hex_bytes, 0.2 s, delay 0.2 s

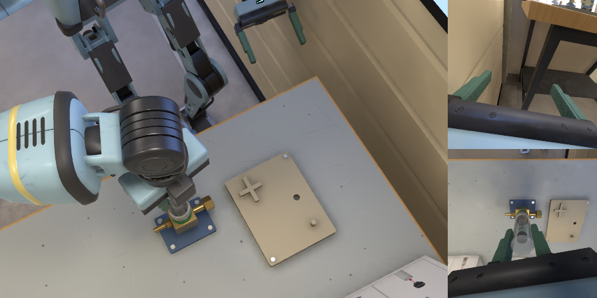R -97 765 246, 0 100 0, 76 0 65, 32. L 87 1051 679, 37 29 -88, -93 4 -37, 110. Camera 1789, -3 92 38, 100 3 0

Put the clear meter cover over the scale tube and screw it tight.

7FE7FA820800800800FFF800800800800800800000
